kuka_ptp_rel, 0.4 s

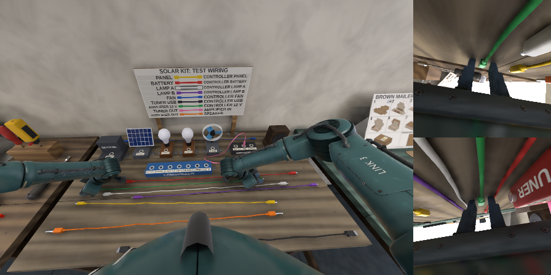R joints 80 19 -127 88 60 -96 -19, 446 -255 15, 16 -75 -65, 98 20 0, 22. L joints 77 51 -123 85 48 -86 -34, 427 497 15, -3 77 -64, -100 -4 0, 25. Torso joints 435. Base. Camera 112 -4 570, 75 -3 -66, -5 -100 0

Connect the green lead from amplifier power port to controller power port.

R: PTP_REL {A1 0.00, A2 -0.21, A3 0.00, A4 -0.12, A5 0.02, A6 -0.23, A7 0.06}
R: GRIP(1.1)
L: PTP_REL {A1 0.11, A2 0.09, A3 0.11, A4 0.03, A5 0.13, A6 -0.02, A7 -0.12}
L: GRIP(1.4)
